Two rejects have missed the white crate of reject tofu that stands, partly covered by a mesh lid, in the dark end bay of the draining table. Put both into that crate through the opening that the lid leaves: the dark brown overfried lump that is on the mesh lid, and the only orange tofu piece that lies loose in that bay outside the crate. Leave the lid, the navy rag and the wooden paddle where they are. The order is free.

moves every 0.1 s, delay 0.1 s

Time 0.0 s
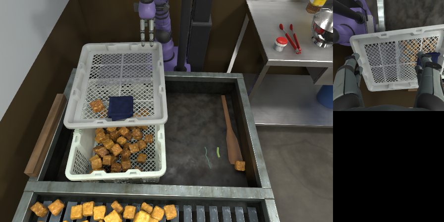C555 R481645464500600500496500400126t518426647i518574647m482574647r482426647e491624535

hold
R500498500
R500492500e500492500
R500485500e500484501
R501479500e500480500
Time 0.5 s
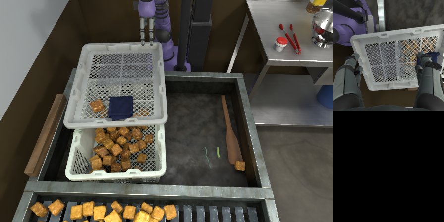C555 R481643464500600500496500400126t518426647i518574647m482574647r482426647e491623535

R500474500e499481496
R500474500e499481496
R500479500e500480499
R500481500e500479501
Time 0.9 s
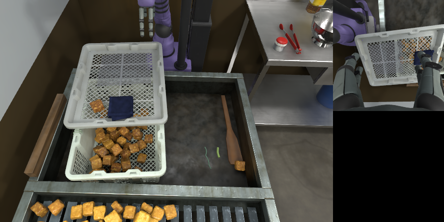C555 R481632464500600500496500400126t518426647i518574647m482574647r482426647e490614534

R500480500e500479501
R500479500e500479500
R500480500e500479501
R500480500e500479501
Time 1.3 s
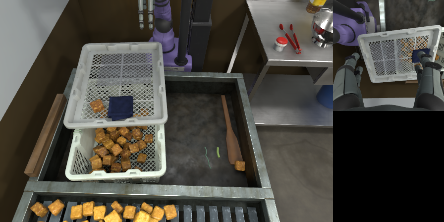C555 R481623464500600500496500400126t518426647i518574647m482574647r482426647e490605534

R500481501e501479502
R500485500e502478504
R500493500e501486504
hold
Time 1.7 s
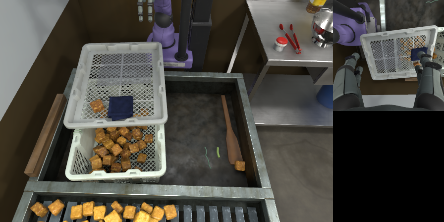C555 R481616464500600500496500400126t518426647i518574647m482574647r482426647e491595535

hold
R501498500
hold
hold
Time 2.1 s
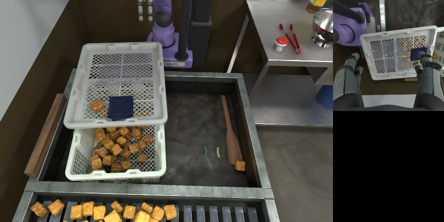C555 R481616464500600500496500400126t518426647i518574647m482574647r482426647e491594535

R500500499
R501503494499500500500
R503507486497500499500
R506511477496499498500
R508514469495499497500
